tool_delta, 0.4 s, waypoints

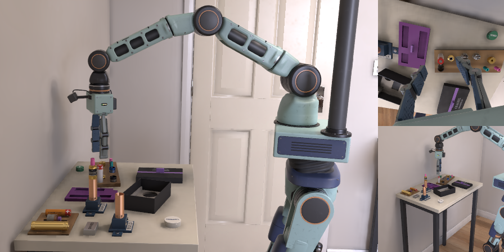R -273 377 1384, -1 100 0, -47 0 88, 72. Base. Camera 498, 1 21 98, 100 -3 0

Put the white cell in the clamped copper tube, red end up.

R499499539500500500456 B500500500
